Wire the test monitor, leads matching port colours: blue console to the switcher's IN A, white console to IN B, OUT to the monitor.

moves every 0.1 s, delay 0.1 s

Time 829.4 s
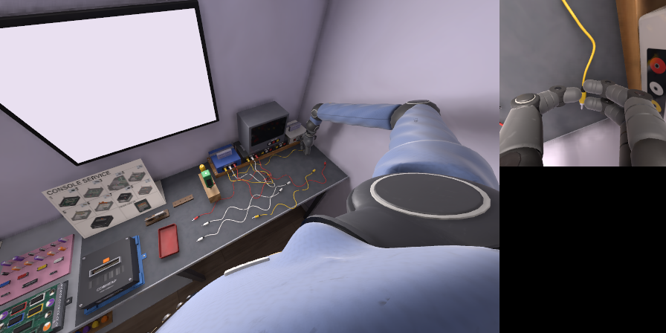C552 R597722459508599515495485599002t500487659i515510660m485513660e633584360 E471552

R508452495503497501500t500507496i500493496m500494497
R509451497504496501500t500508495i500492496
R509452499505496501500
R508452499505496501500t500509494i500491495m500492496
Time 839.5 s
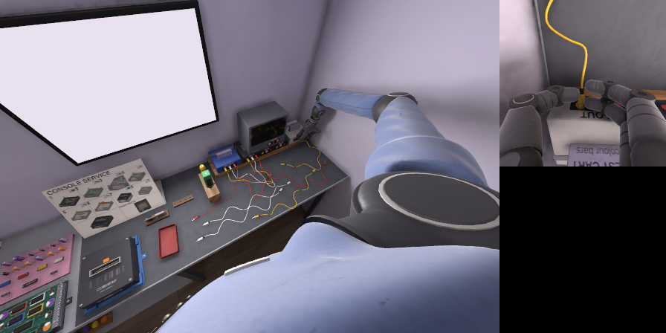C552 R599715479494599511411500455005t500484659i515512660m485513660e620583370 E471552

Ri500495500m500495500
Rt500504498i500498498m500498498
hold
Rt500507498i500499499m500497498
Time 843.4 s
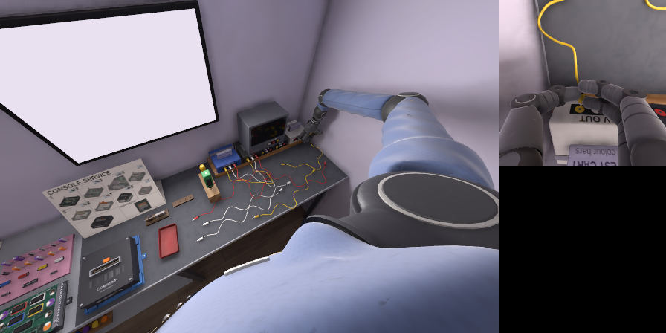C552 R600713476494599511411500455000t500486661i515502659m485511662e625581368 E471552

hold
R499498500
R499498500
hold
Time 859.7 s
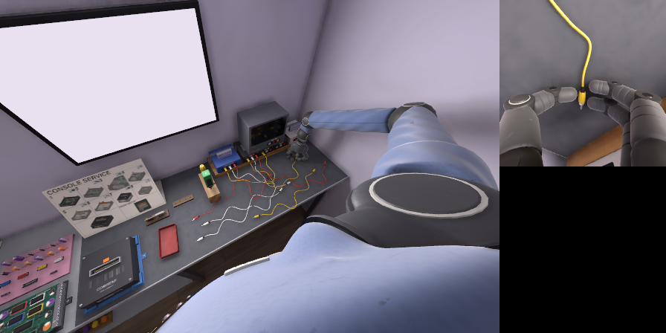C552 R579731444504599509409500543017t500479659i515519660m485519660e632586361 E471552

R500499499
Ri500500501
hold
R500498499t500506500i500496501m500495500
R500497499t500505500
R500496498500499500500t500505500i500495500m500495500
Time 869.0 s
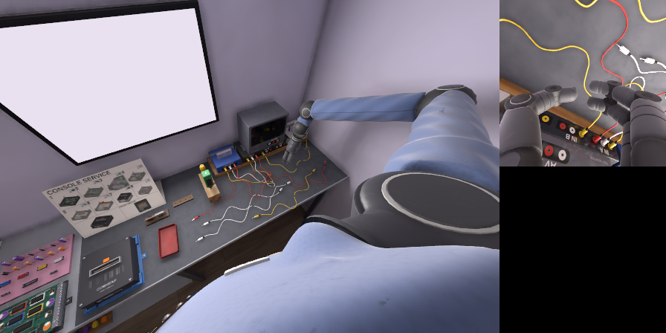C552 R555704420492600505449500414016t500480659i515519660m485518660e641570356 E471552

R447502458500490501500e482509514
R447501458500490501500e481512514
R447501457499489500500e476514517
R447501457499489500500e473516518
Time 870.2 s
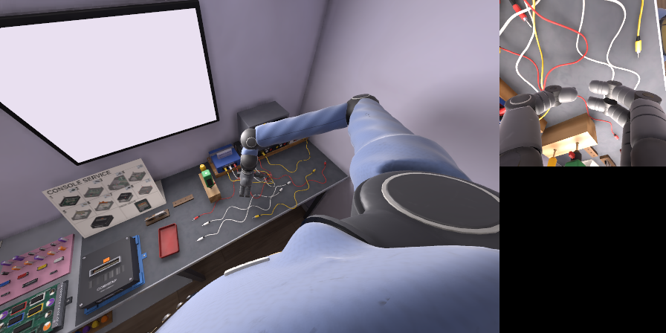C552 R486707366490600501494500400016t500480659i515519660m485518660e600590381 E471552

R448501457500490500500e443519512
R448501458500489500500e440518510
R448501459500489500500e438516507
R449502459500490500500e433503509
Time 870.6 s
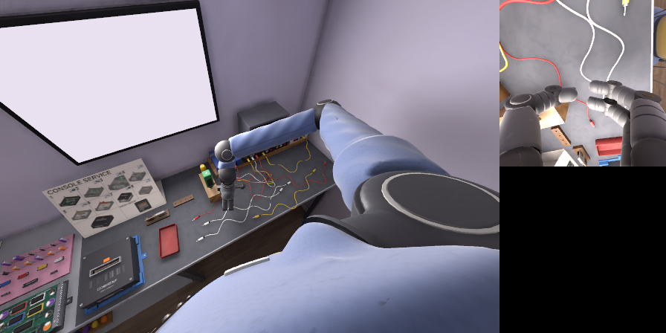C552 R463708348490599499510500401016t500480659i515519660m485518660e573598387 E471552

R450505459500490500500e432499507
R451510461500489500500e436509499
R464521471500489500500e457517493
R478530481500490501500
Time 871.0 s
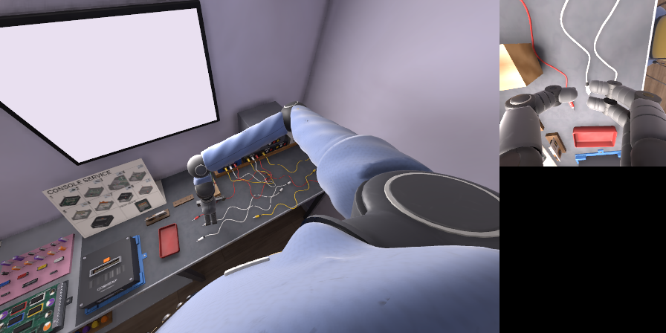C552 R442713332491600498526500403016t500480659i515519660m485518660e543601389 E471552

R490529490500492501500
R499522497500495501500
R501512499500497501500
hold
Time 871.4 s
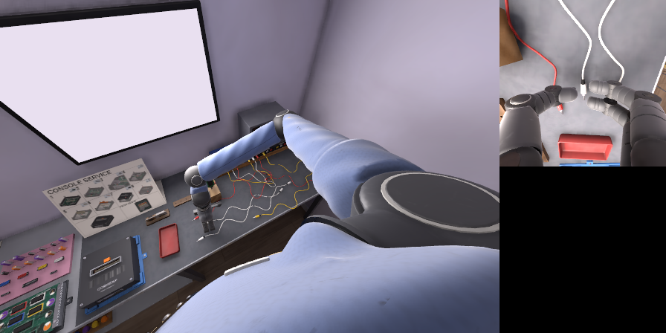C552 R438724329491600497536500407016t500480659i515519660m485518660e536609386 E471552

hold
R499499499
hold
hold
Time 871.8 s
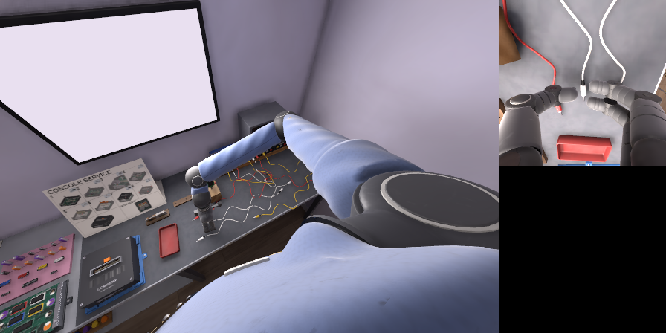C552 R438725329490599497537501407016t500480659i515519660m485518660e536610385 E471552

R500499500
R500500500
hold
R500499499
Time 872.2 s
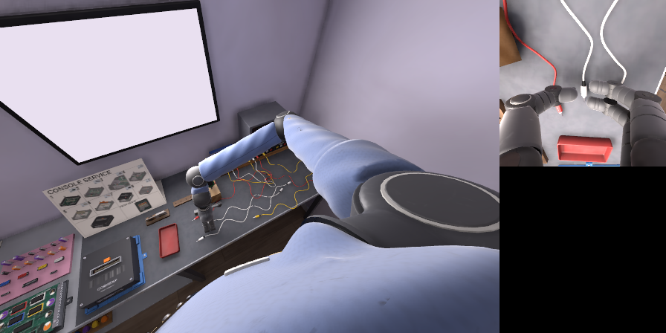C552 R438725329490599497536501407016t500480659i515519660m485518660e536610385 E471552

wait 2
R500501498500497500500
R500502498500494500500
R500503498500493500500
R500503497500493500500
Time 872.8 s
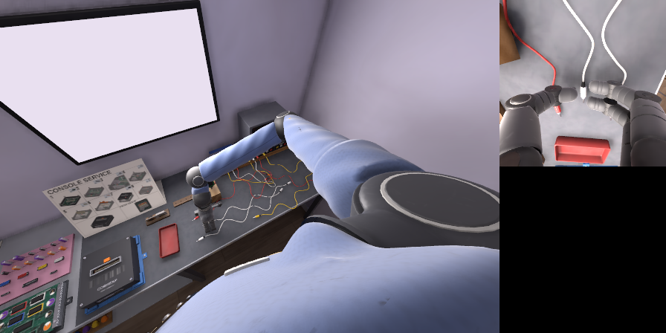C552 R438726329490599496541500409016t500480659i515519660m485518660e537610385 E471552

R500505497500495500500
R499506498
R499506499
R500505499
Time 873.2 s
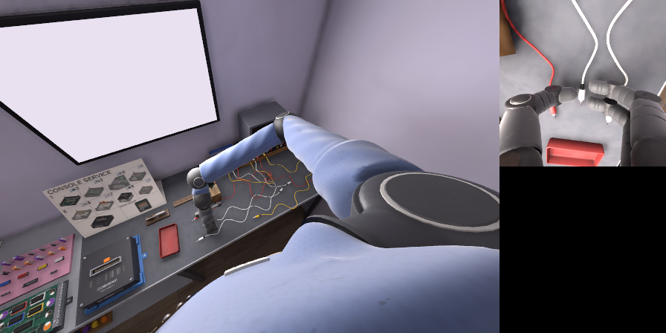C552 R438728328491599495547500412016t500480659i515519660m485518660e536611385 E471552

R500504499
R500503499
hold
R500500498
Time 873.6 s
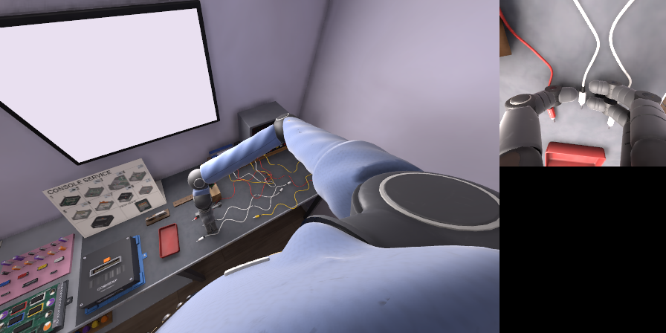C552 R438730329490599495547500412016t500480659i515519660m485518660e537612384 E471552

hold
Ri500500501
Rt500504500i500497501m500496500
R500498499500501500500t500505500i500496501m500495500
R499497499i500496501m500495500
R499497499500502500500t500504500i500495500m500495500
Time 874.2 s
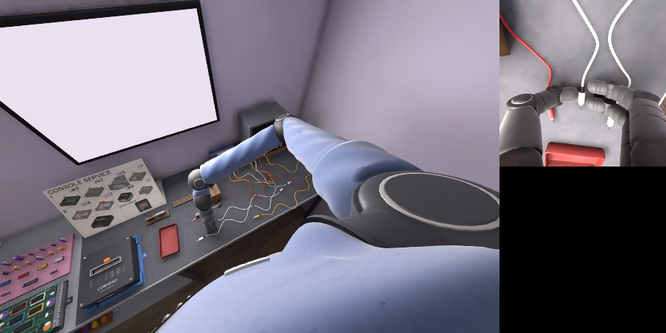C552 R438730328491599495546500411010t500483659i515516660m485516660e537612384 E471552

Rt500503500i500495500m500495500
R500499499500502500500t500504500i500495500m500495500
Rt500499500i500495500m500500499
Rt500503498i500497499m500496498
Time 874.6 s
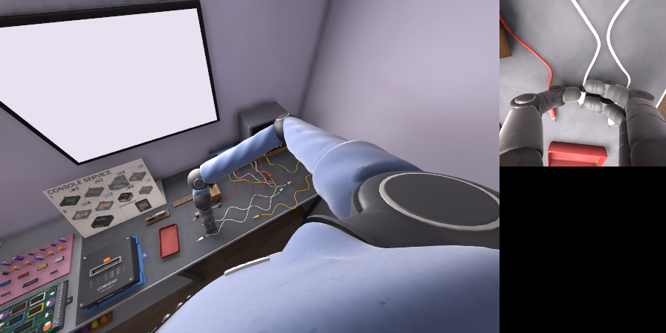C552 R438730328490599495544500410003t500486659i515511660m485512661e537612384 E471552

Rt500507496i500495497m500493497
Rt500505497i500498498m500495498
hold
R500498499i500497498
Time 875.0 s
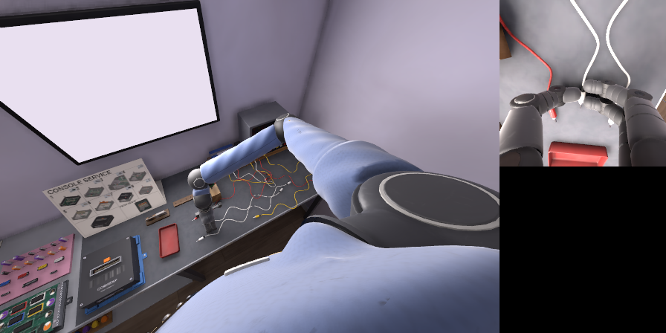C552 R438730329490599495544500410003t500486659i515510660m485512661e537612384 E471552

R500493500500501500500t500505497m500494497
R501486501
R504475503500502500500t500506497i500496498e505483508
R508465505500504500500
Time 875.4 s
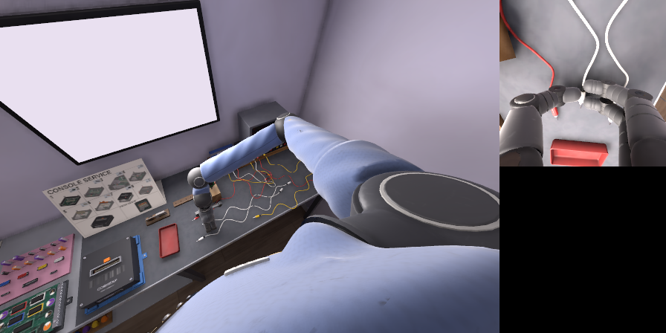C552 R439727329490599495543500410003t500486659i515510660m485512661e538611385 E471552

R517456506499507500500t500507496i500495497m500493496
R528452503498510500500
R543457499498514499500t500508495i500494496m500492496
R555466495498517499500
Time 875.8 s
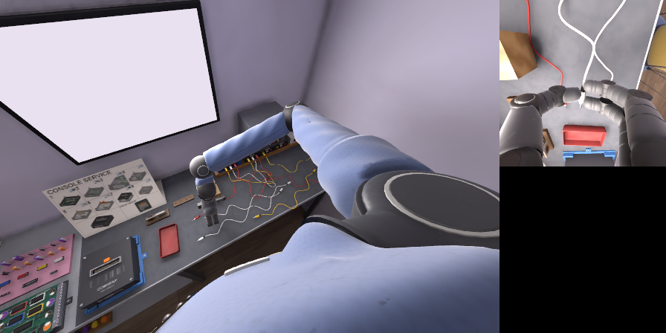C552 R446709331489599495534499406003t500486659i515510660m485512661e547600389 E471552

R562475494498519500500e566482499
R564480496498519500500t500510494i500493496m500491495e571480495
R561485503497517499500e573475492
R557489511497515499500e577476486
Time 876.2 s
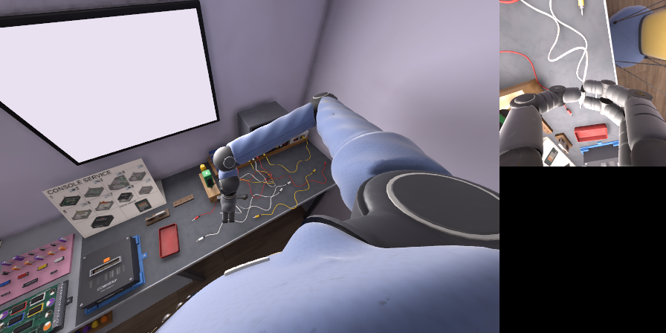C552 R471698330487599496507497400003t500486659i515510660m485512661e572592389 E471552

R553491518498513500500t500511493i500492495m500489494e579477479
R550493522498512500500
R550494525498511499500
R550495526498511500500
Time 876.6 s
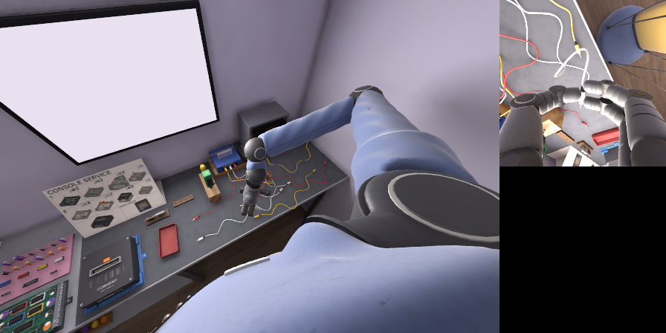C552 R495694337486599495486493401002t500486659i515510660m485512661e604582381 E471552

R550495527499511500500t500513492i500490494m500488493
R552495528499512500500e563473459
R551495532498513500500
R545498542498515500500
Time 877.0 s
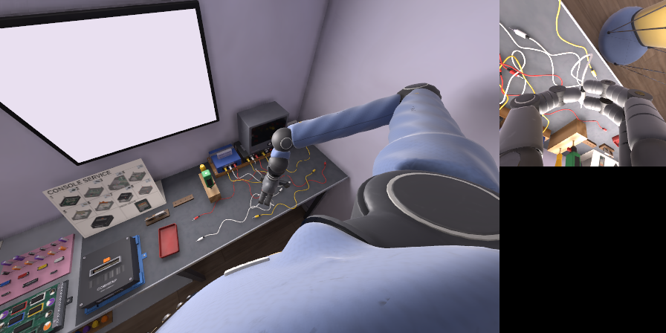C552 R517692350485599495469491405002t500486659i515510660m485512661e632572365 E471552

R536504551498516500500t500514491i500489494m500486493
R521509559499517500500
R508512563499516500500t500515490i500488493m500485492
R500514563499515500500e487504512
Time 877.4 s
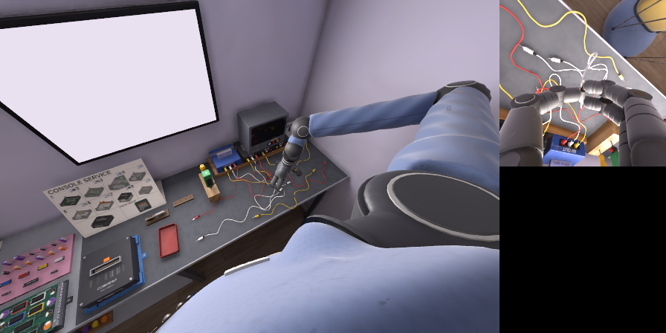C552 R533694372483598496448487416002t500486659i515510661m485512661e644566355 E471552

R498515564499516500500t500517489i500487492m500484491e483504516
R497514564499516500500
R498514563499516500500
R498515562500515500500t500518488i500486491m500483490
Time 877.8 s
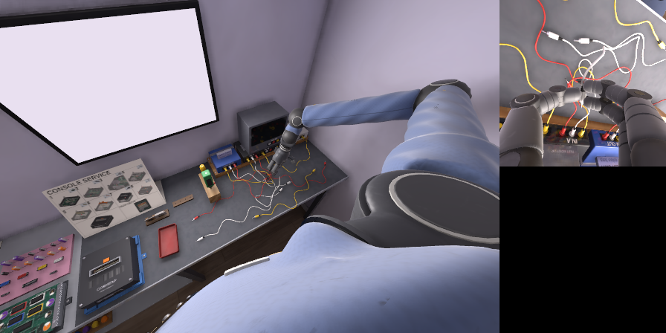C552 R533701400482598496430484431002t500486659i515510661m485512661e638568361 E471552

R497517559500513500500
R496518552500511499500e470513520
R495517543501508499500e472511518
R495514532501505500500e478510513
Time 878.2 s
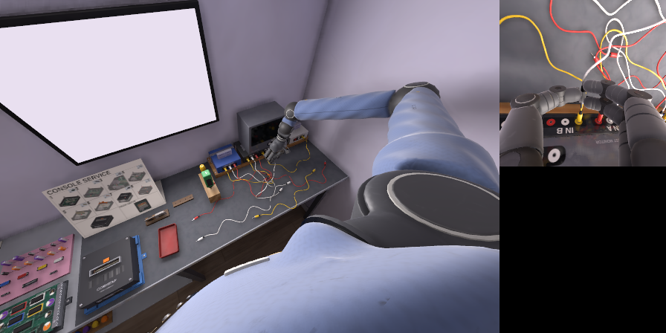C552 R533709426481598497417482446002t500486659i515510661m485512662e626574369 E471552

R497511520501503500500
R498505509
hold
hold
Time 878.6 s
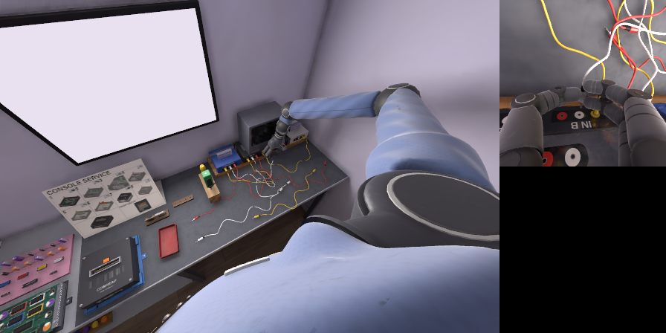C552 R532714437481598498415482451002t500486659i515510661m485512662e620577372 E471552

R499498498501501500500
hold
hold
R498498502
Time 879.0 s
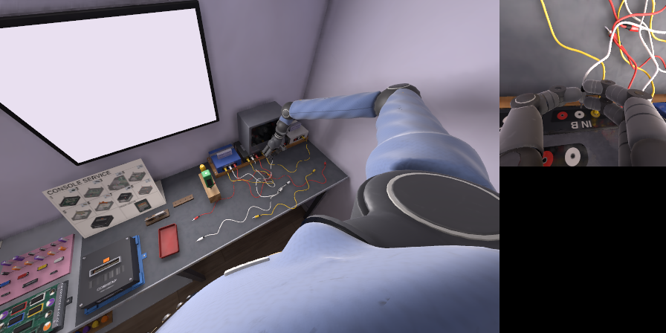C552 R532714437481598499414483451002t500486659i515510661m485512662e620577373 E471552

R498497504501501500500
R497496504
R497496504500501500500
R497498505500501500500
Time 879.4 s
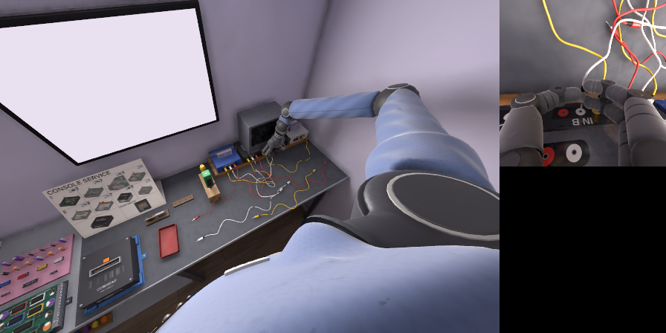C552 R531714439481598500414483452002t500486659i515510661m485512662e619577373 E471552

R497500504
R497500503
R497498503
R496497506
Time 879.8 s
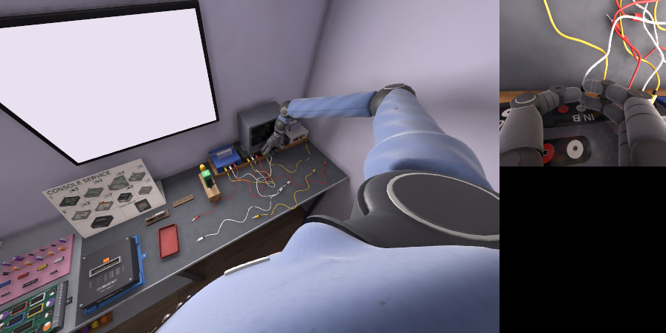C552 R530714441481598500414483453002t500487659i515510661m485512662e617578374 E471552

R495498508
R494497509
R494497509
R495497508
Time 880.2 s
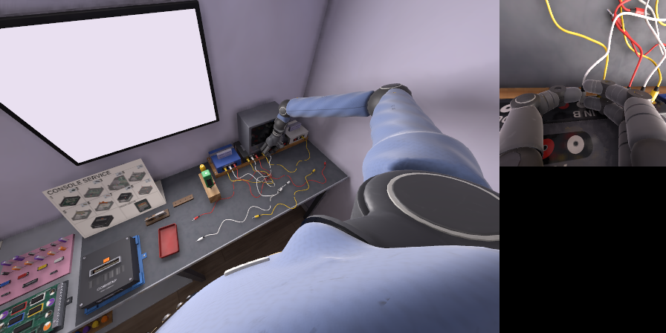C552 R529714443481598500414483453002t500487659i515510661m485512662e615578376 E471552

hold
hold
R499497500
R501497496
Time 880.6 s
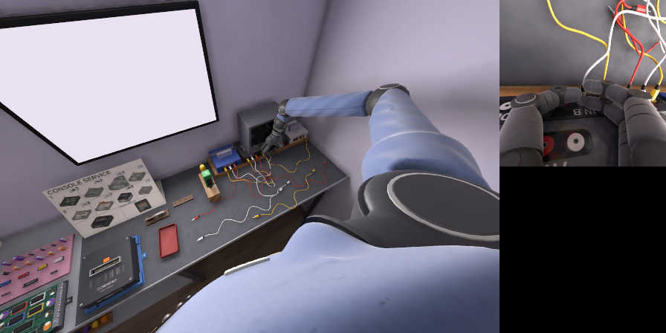C552 R528714444481598500414483452002t500487659i515510661m485513662e614578376 E471552

R501497496
hold
R500497496
hold
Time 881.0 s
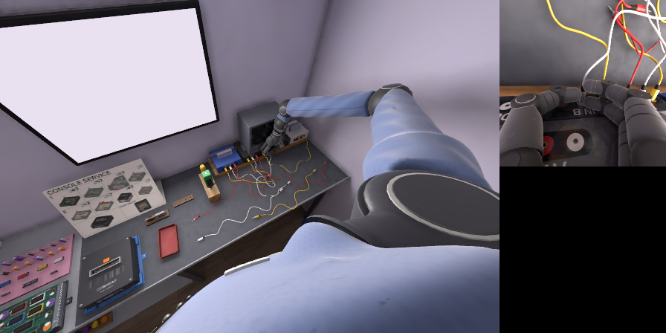C552 R529714443481598500414483453002t500487659i515510661m485512662e616578374 E471552

Ri500485490m500482489
R500497497501500501500t500513491i500490493m500488492
Rt500502497i500501497m500498496
R500497497500500500500t500494499i500508499m500505498
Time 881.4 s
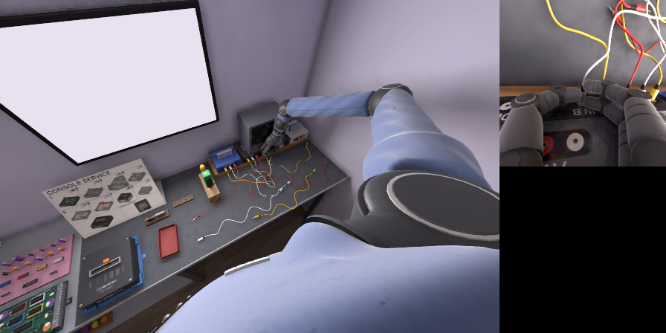C552 R529714443480598501414483453002t500487659i515510661m485512662e617578374 E471552

R500497498t500493499i500509499m500507498
Rt500493501i500509501m500507500
Rt500497500i500504500
Ri500501500m500501500
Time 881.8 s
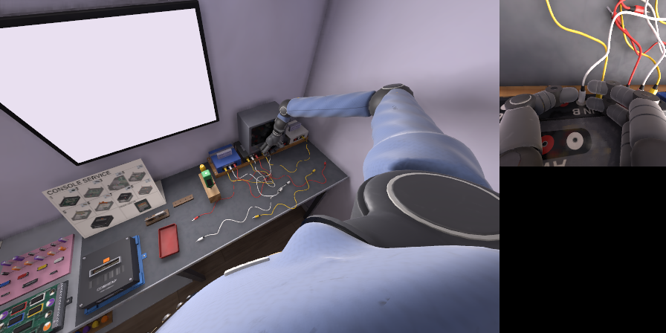C552 R529713443480598501414483453015t500480658i515518660m485518660e616578375 E471552

hold
R500497498
R502491497
R504485495500501500500
R509479486499504499500
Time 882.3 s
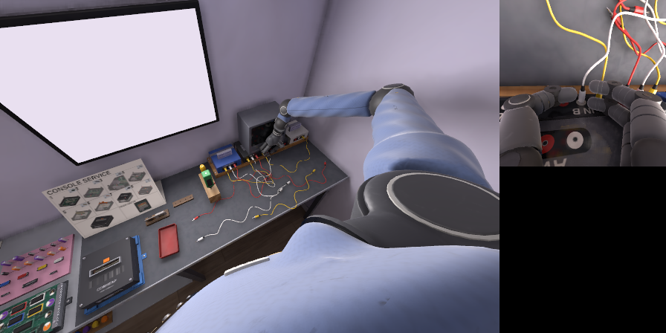C552 R529712443480598501414483453017t500479658i515519660m485519660e617577374 E471552

R514477473499507499500e523486488
R520481459500514498500
R524488448500521497500
R522496450499526496500
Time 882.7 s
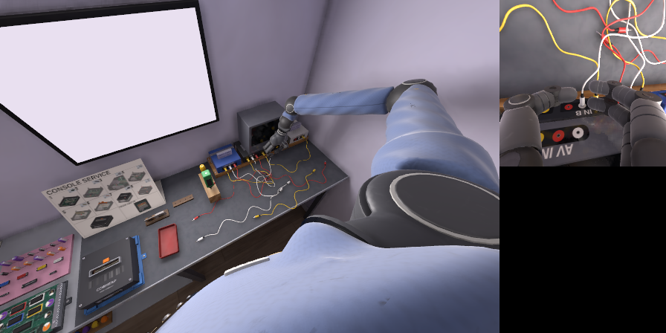C552 R536704432482598503408484464017t500479658i515519660m485519660e628571367 E471552

R521502455499530496500
R518506462499531496500
R517508464499532496500
R517507465499532496500e508500492
